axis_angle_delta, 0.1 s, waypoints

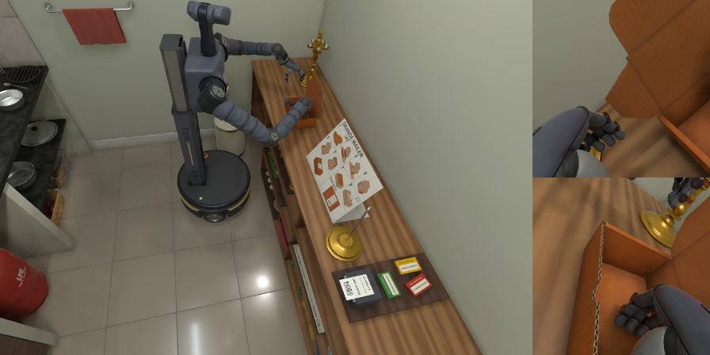R 552 58 17, 0 0 -100, 27 96 0, 40, tips 16 21 124, 21 75 125, 4 77 125, -13 77 122, -27 80 109. L 531 271 129, 10 -8 -99, -99 3 -10, 70, tips 15 -4 124, 21 -89 126, 4 -90 125, -13 -89 122, -27 -91 108. Base. Camera 189 -1263 1186, 9 59 -80, 100 -6 7

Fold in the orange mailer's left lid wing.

right position: -0.1 -0.2 -1.2; rotation: 0.52 -0.67 -0.54 0.1; gripper: 4.3; thumb: -0.1 -0.2 0.0; index: 0.0 0.1 0.0; middle: 0.0 0.0 0.0; ring: 0.0 0.0 0.0; little: 0.0 0.0 0.0
left position: 3.0 -0.2 0.0; rotation: -0.47 0.46 0.75 8.7; gripper: 7.0; thumb: 0.0 0.0 0.0; index: 0.0 0.0 0.0; middle: 0.0 0.0 0.0; ring: 0.0 0.1 0.0; little: 0.0 0.0 0.0
base: 0.0 0.0 0.0
